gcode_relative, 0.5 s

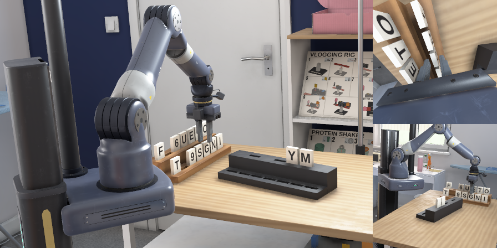R 446 403 887, -1 0 -100, 61 -79 0, 26. Base. Camera -296 -1511 1472, 32 91 -25, 93 -35 -7

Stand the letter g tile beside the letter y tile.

G91 G1 X-0.2 Y0.6 Z-22.6 A-0.2 B0.1 C-0.5 S0.0
